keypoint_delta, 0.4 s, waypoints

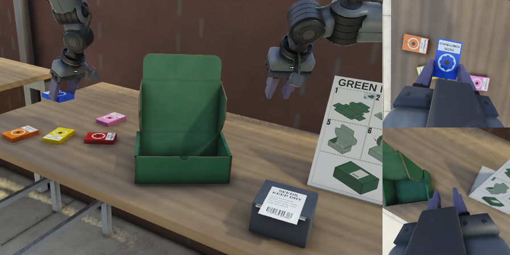R 224 279 911, -6 86 50, 99 0 11, 32. L -387 400 1176, -37 90 25, 59 1 81, 57. Base. Camera 525, 2 39 92, 100 -5 0

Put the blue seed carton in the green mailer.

R500500500501500500501499500 L558500362553501501519504551 B500500500
